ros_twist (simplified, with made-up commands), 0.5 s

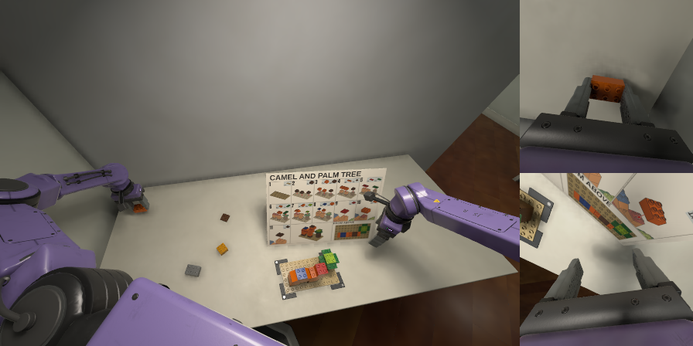R 540 -250 881, 0 0 -100, 97 -25 0, 80. L 354 660 804, 0 0 -100, -53 85 0, 46. Base. Camera 123 28 1537, 61 23 -76, 35 -93 0

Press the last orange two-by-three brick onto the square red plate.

right_twist: {linear: {x: 0.000, y: 0.000, z: 0.000}, angular: {x: 0.00, y: 0.00, z: 0.00}}
right_gripper: {position: 0.080}
left_twist: {linear: {x: 0.038, y: -0.236, z: 0.047}, angular: {x: 0.00, y: 0.00, z: 0.00}}
left_gripper: {position: 0.037}
cmd_vel: {linear: {x: 0.000, y: 0.000}, angular: {z: 0.000}}
